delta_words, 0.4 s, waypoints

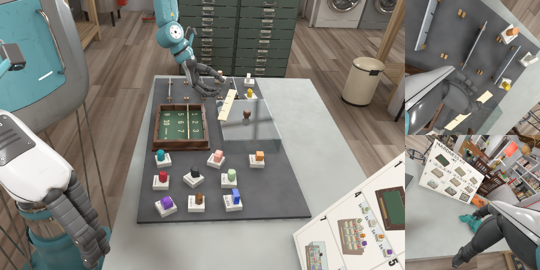R -151 290 207, 0 100 0, 86 0 -52, 96, tips 15 -12 123, 21 106 124, 4 106 125. L 65 495 904, 93 27 -25, 26 -96 -7, 26, tips 15 -26 125, 21 -67 125, 4 -68 125. Base. Camera 584, 2 62 79, 100 -2 0

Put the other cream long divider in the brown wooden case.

R right 0 L right 16 down 16 near 3 close 1t500500500i500501500 B500500500
